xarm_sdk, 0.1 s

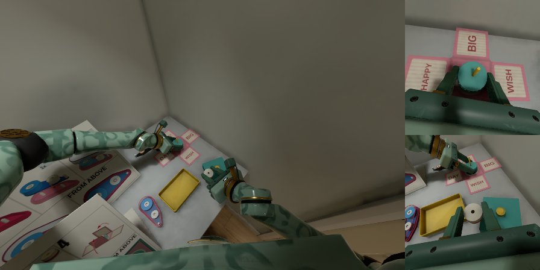R 352 -47 109, 67 47 -57, 58 -82 1, 35. L 564 92 24, 41 -56 -72, -82 -58 -1, 54. Base. Camera 133 -6 597, 64 -5 -77, -8 -100 0
right.set_servo_cartesian([352.1, -47.0, 108.9, 179.3, -55.0, 35.7])
right.set_gripper_position(274)
left.set_servo_cartesian([563.8, 92.2, 24.3, -179.3, -44.0, -55.2])
left.set_gripper_position(415)
base.move(0.0, 0.0, 0.0)

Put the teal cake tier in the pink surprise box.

right.set_servo_cartesian([352.0, -47.2, 109.0, 179.3, -55.0, 35.7])
right.set_gripper_position(258)
left.set_servo_cartesian([563.1, 93.3, 24.4, -179.2, -44.0, -55.2])
left.set_gripper_position(394)
base.move(0.1, 0.2, 0.0)
